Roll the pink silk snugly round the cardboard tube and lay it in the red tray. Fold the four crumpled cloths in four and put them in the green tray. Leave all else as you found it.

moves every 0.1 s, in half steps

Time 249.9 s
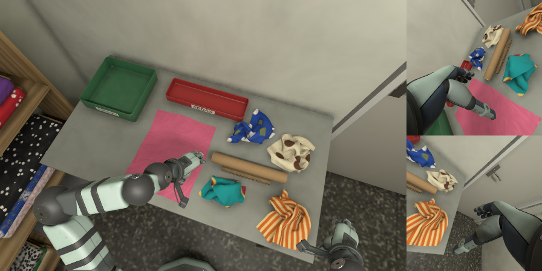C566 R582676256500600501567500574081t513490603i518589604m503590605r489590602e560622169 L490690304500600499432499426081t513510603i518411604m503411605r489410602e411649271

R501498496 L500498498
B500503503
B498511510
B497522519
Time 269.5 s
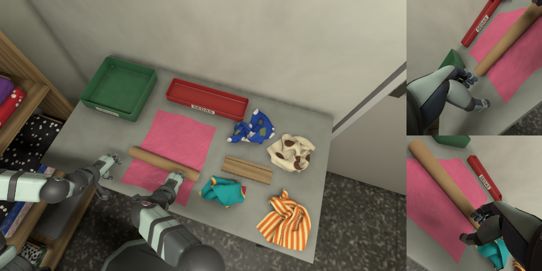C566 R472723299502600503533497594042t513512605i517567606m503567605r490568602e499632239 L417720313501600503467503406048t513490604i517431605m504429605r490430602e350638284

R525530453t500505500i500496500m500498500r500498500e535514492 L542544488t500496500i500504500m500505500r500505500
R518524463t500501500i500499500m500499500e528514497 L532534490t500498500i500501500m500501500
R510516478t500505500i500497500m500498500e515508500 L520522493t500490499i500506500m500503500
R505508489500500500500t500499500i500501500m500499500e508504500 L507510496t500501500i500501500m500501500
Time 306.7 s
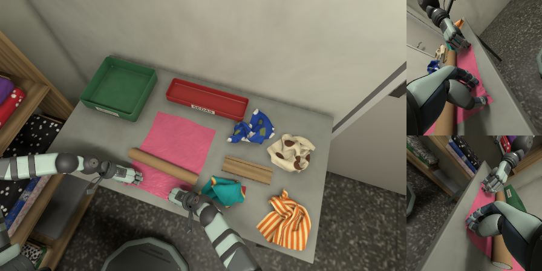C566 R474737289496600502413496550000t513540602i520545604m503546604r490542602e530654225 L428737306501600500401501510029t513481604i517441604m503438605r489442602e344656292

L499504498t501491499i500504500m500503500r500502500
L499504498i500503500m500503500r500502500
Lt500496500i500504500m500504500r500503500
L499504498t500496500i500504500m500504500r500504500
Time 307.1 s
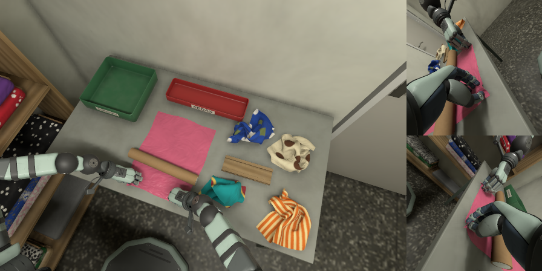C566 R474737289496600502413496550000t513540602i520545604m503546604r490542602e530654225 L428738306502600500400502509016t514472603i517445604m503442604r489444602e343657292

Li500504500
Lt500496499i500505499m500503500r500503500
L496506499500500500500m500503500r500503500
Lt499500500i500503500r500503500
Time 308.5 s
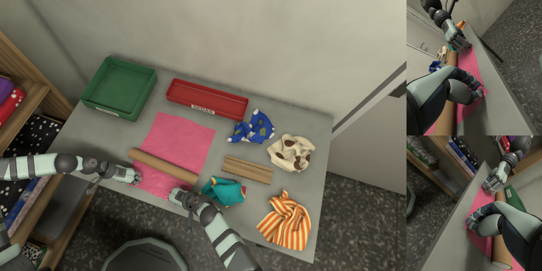C566 R474737289496600502413495550000t513540602i520545604m503546605r490542602e530654225 L428738306504600500401504510006t514467602i518449605m503448605r489451602e343657292

Lt500497499i499506498m500503499r500502500
L496506499498500500500t500497499r500502500
hold
L496504499500500498500i500504499
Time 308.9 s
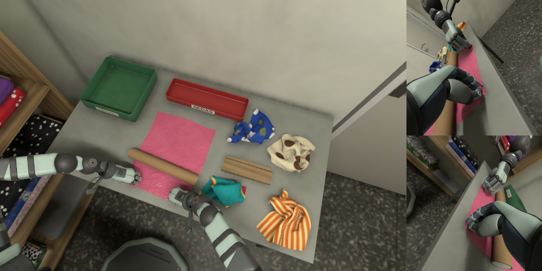C566 R474737289496600502413495550000t513540602i520545604m503546605r490542602e530654225 L428738306505600499401505510002t513465602i517451604m503450604r489454602e342658292

hold
hold
L496506499
hold
Lr500501500
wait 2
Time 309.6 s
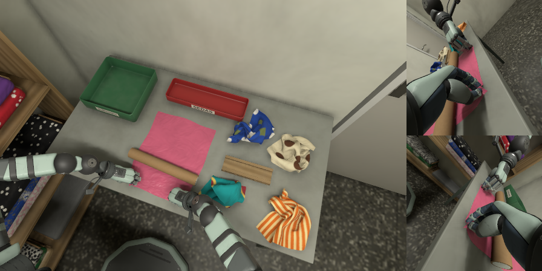C566 R474737289496600502413495550000t513540602i520545604m503546605r490542602e530654225 L428738306506600499401506510001t513465602i517452604m503450604r489455602e342658292

R500492500 L496498499
R500486502 L498490501
R501478504 L500480506
R502474507498500501500 L504474509498500501500i500504499m500501500
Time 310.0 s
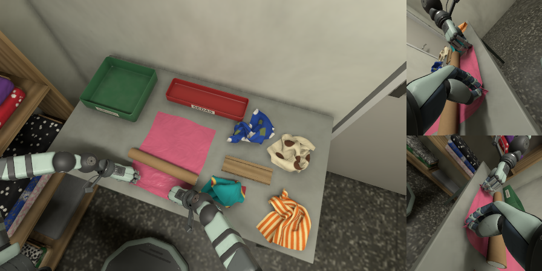C566 R474733290496600502413496550000t513541602i520545604m503546605r490542602e530652225 L428735307506600499401506510000t513465602i517453604m503451604r489455602e342657292

R505474512493500502500 L505472512493500502500t500497499
R508476517489500503500 L508474518489500503500
R507478520486500505500 L509478523486500505500m500501500
R507480520486500505500 L509480523486500507500i500504499r500501500
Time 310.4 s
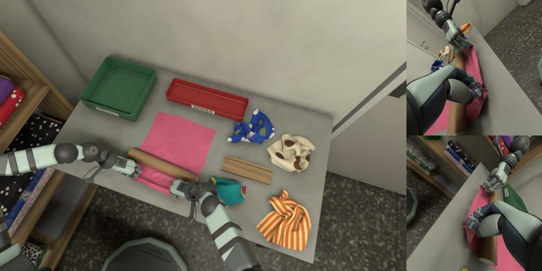C566 R476728293493600493413497550000t513540602i520545604m503546605r490542602e527650227 L429730312502599490401503510000t513464602i518453604m503452604r489455602e345655292

R507480520486500505500 L507480522486500505500
R507480520486500505500 L507478520486500505500t501497499
R509482523486500505500 L509480523486500505500t501496499m500501500
R509484523486500505500 L510484525486500505500
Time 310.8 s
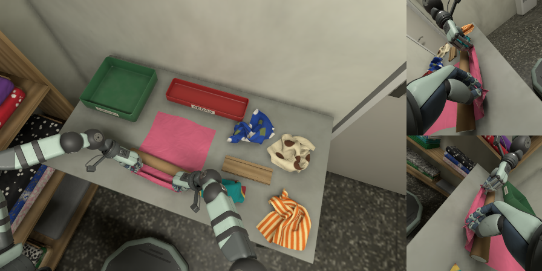C566 R478724298489598482413500550000t512540602i520545604m503546605r490542602e524650232 L431725317498598479400500509000t513464602i518453605m503453604r489456602e352653294

R510488525486500505500 L510486525486500505500i499504498
R512490526486500505500 L510488525486500505500i499505498m500501500r500501500
R510488525484500506500 L511490528484500506500
R510490527484502506500 L511490528484500506500
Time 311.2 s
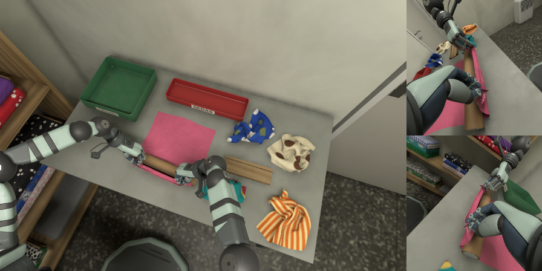C566 R480722304485594471413502550000t512541602i520545604m503546605r490542602e520653239 L434723323494594468401497510000t513464602i517453605m503453604r489456602e361655296

R510492525486502505500 L510490525486500505500t501496499
R509492521489500503500 L507492520489500503500
R507492514491500502500 L505494514493500504500
R502494509495500503500 L504494509495500503500
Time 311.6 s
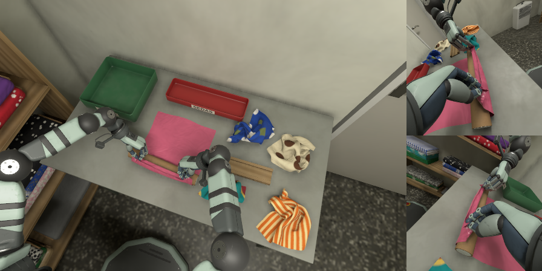C566 R482720309482591463413503550000t512541602i520544604m503546605r490542602e515656245 L435721327491591460401495510000t513464602i517453605m503454604r489457602e369657298

R500498502498500501500
hold
R500498498 L499498498
hold
hold
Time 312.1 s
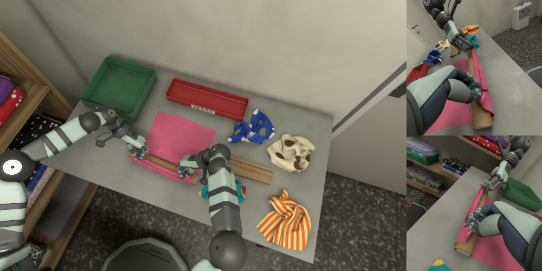C566 R482720309482591463413503550000t512541602i520544604m503546605r490542602e514656246 L436721328491591460401495510000t513464602i517453605m503454604r489457602e371657298

R500500500 L501500502
R501500504 L502500507
R504500509 L503502511
R505502514 L505502514
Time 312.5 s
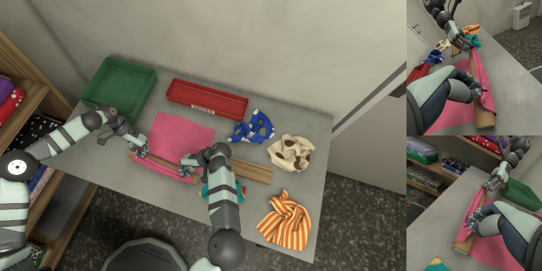C566 R482720311482591463413503550000t512541602i520544604m503546605r490542602e513657247 L436721330491591460401495510000t513464602i517453605m503454604r489457602e373658298

R507502514 L506500516
R507500514 L506500516
R505500514 L506500516500498498500m500501500
R505502514 L507502514
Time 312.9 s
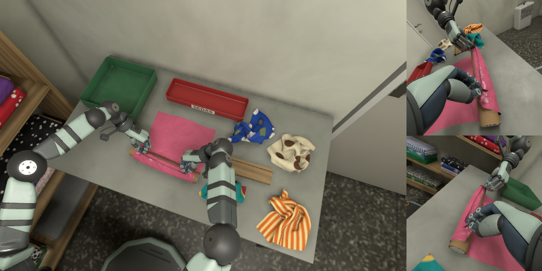C566 R484721314482591463413503550000t512541602i520544604m503546605r490542602e511660250 L438722334492591460401495510000t513464602i517453605m503454604r489457602e377661299

R505504514 L505504514
R505506514 L505504514
R505508512 L505508512
R505508512502498499500 L505510512r500501500
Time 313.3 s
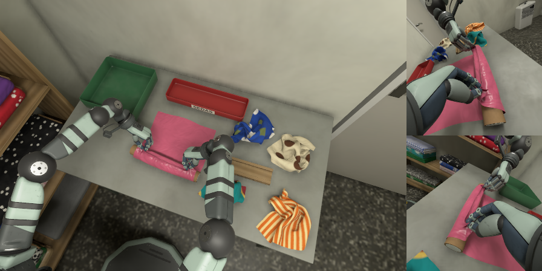C566 R485723318482591463413503550000t512541602i520544604m503546605r490542602e508663253 L440723338492591460401495509000t513464602i517453605m503454604r489457602e382665299

R505508512 L505510512502500499500
R505508512 L504510509t501496499
R503510511 L502510507
R504508509 L502508507
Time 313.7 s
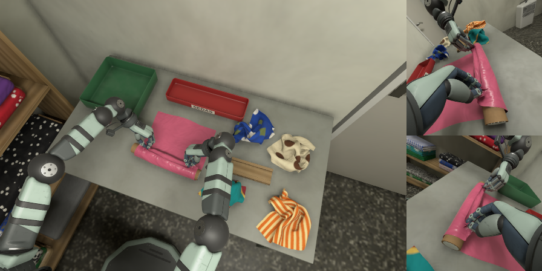C566 R487725322482591463413503549000t512541602i520544604m503546605r490542602e505668257 L441726341493592461401496509000t513463602i517453605m503454604r489458602e386669299

R503506505 L503506505i500506498
R501502502 L502504500t501495498
R499500498502500500500
hold
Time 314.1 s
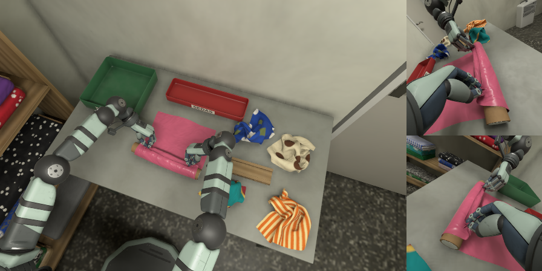C566 R487726323482592464413503549000t512541602i520544604m503546605r490542602e503671258 L441727342493592461401496509000t513463602i518453605m503454604r489458602e388672299

hold
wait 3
L497500495
R498500493 L496500493
hold
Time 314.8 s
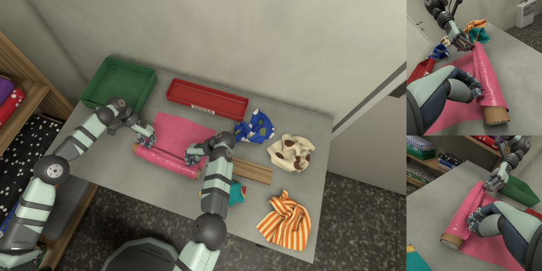C566 R487726323482592464413503549000t512541602i520544604m503546605r490542602e503670258 L441727342493592461401496509000t513463602i518453605m503454604r489458602e387671299

hold
R499498496
hold
Rt503517491i497488495 Lt501496499
Rt502507497i497494498m501497499r500503500 Lt500500501i500503499m500499500r500497500
Rt501493502i497502500m500502500r500507500 L499498496t500507502i500497500m500496501r500493500
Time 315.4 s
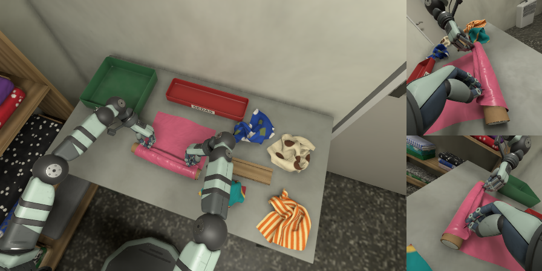C566 R487726323482592464413503549000t512540602i521544604m503546605r490542602e504670257 L441727342493592461401496509000t513464603i518453605m503454604r489457602e387671299

R499496496t500487503i498507501m500505500r500509500 Lt500509502i500496501m500495502r500492500
Rt501486503i498507501 Lt500508501i500496501m500496501r500494500
hold
Rt500497500i499501500 Lt500501500
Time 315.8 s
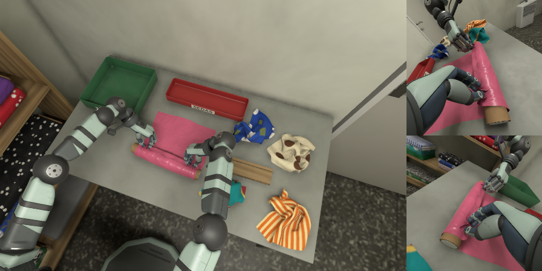C566 R487726323482592464413503549010t513528605i518551605m503551605r490551602e504670257 L441727342493592461401496509010t513472604i518449606m503449605r489449602e387671299

Ri500499500
Rt500499500i501502500m500502501r500503500 Lt500503500i500497500m500497500r500497500
Rm500502500 L497496495
Ri500502500m500502500
Lt500501500
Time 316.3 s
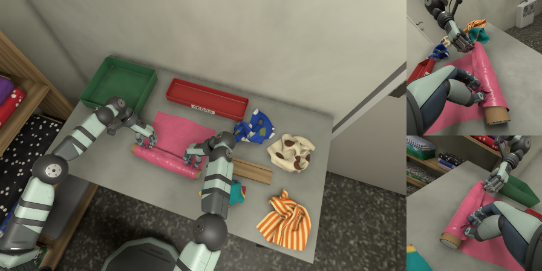C566 R487726323482592464413503549015t513526605i518553606m503553605r490554602e504670257 L441726342493592461401496509016t512475604i518446606m503446605r489446602e387671299

Rt500497500i500502500m500502500r500502500 L499498496t500503500i500497500m500497500r500497500
Ri500503500m500503500r500503500
R499496496
hold
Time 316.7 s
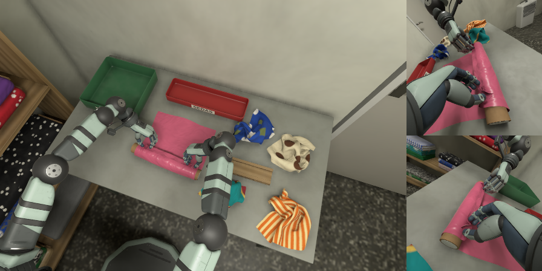C566 R487725323482592464413503549021t512523605i518556605m503556605r490557602e504670257 L441726342493592461401496509021t512478604i518444606m503444605r489443602e387671299

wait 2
Rt500497500i500502500m500502500r500502500 Lt500503500i500498500m500497500r500497500
Ri500503500m500503500 L499496496
R497498497i500502500m500502500 Lm500498500
hold
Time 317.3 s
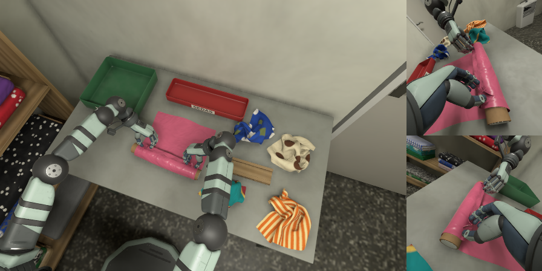C566 R487725323482592464413503550026t512520605i518559606m503559605r490559602e504670257 L441726342493592461401496509026t512480604i518442606m503441605r489441602e387671299

Rt500498500i500502500m500502500r500502500 Lt500503500i500497500m500498500r500498500
R499498496t500497500i500503500m500503500r500503500 Lm500497500r500498500
Lr500498500
hold
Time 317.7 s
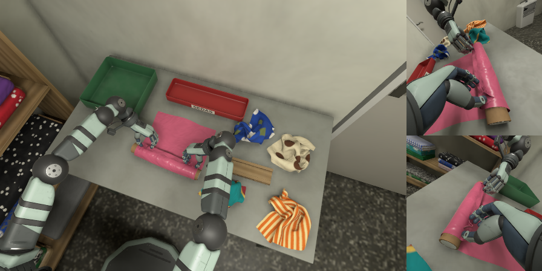C566 R487725323482592464413503549031t512518605i518562606m503562605r489562602e503670257 L441726342493592461401496509032t512483604i518439606m503438605r489438602e387671299

hold
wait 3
R500490494502500499500t501498500i500502500m500502500r500502500 L496488493504500499500t501502500i499498500m500498500r500498500
R501480490505502497500t501499500i500501500m500501500r500501500 L494478492507500498500t501501500m500499500r500499500
R502470486507502496500t500496500i500503500m500504500r500504500 L490468491509502496500t500504500i500495500m500496500r500496500
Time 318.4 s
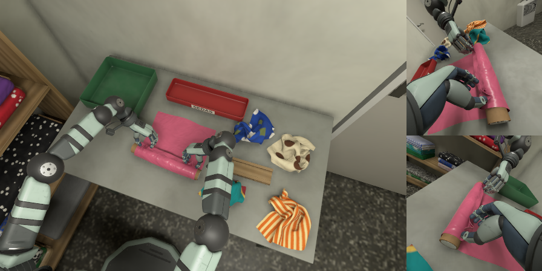C566 R487723322483592465413503550034t513516605i518563606m503563605r489563602e505667256 L441724342493593463400496509034t513484604i517437606m503437605r489437602e385667299

R502466486509502496500t500499500i500501500m500501500r500501500 L488464491511500497500t500501500i500499500m500499500r500499500
R506470485514510495500t500496500i500503500m500503500r500504500 L487468493512490495500t500504500i500496500m500497500r500496500
R506474483516520494500t500499500i500501500m501500500r500501500 L485474492514482495500t500502500i500499500m500499500r500499500
R504478483516526494500t500496500i500504500m500504500r500504500 L482478489516478496500t500505500i500496500m500496500r500496500
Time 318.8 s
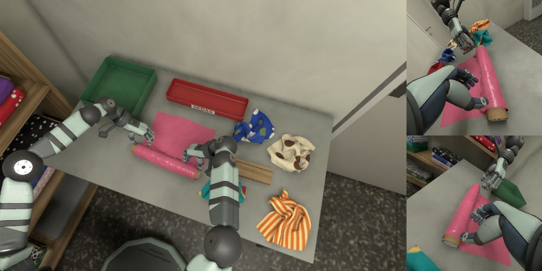C566 R488717320485596476418501557039t513514605i518565606m503565605r489566602e512656247 L438718341498596471400499502041t513487604i517434606m503434605r489434602e374658298

R505482481516526496500t500499500i500501500m500501500r500501500 L483480487516476494500t500501500i500499500m500499500r500499500e430482492
R507484481516526496500t500496500i500504500m500504500r500503500e544486449 L482484489516476494500t500504500i500496500m500496500r500496500
R506484483516526494500t500499500i500501500m500501500r500501500 L482484491516478494500t500501500i500499500m500499500r500499500
R506484483516526494500t500496500i500504500m500504500r500504500 L484482490516476494500t500504500i500496500m500496500r500496500
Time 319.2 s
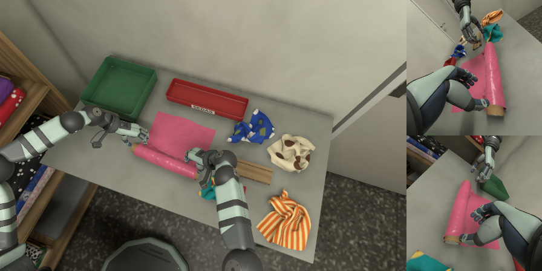C566 R490714317485598489429497571045t512511605i518568606m503568605r489568602e522651235 L435715339506598482401503487046t512490604i518431606m503431605r489431602e358654295

R505484481517526496500t500498500i500501500m500501500r500501500 L484484490516476494500t500501500i500499500m500499500r500499500
R505482481517526496500t500495500i500504500m500504500r500504500 L484482490516476494500t500505500i500496500m500496500r500496500
R504484483516526494500t500498500i500501500m500501500r500501500 L484482490516478494500t500502500i500499500m500499500r500498500
R504486485514524493500t500496500i500504500m500504500r500504500 L486486490514480495500t500505500i500496500m500496500r500495500
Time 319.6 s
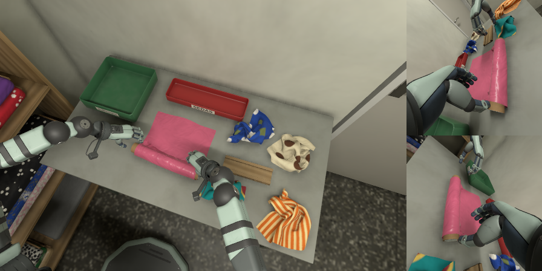C566 R491710314489599506447489584052t512507605i518571606m503572605r489572602e528649224 L432710337513599498406512468053t512494604i518428606m503428605r489427602e346652291

R503488486514522495500t500498500i500502500m500502500r500502500 L487488493512480495500t500502500i500498500m501498500r500498500
R503490488511516497500t500495500i500505500m500505500r500505500 L489490493509486496500t500504500i500495500m501495500r500496500
R502494490507510498500t500492500i500507500m500507500r500507500 L493494494507490498500t500506500i500493500m500493500r500494500
R501496496502506499500 L497496497
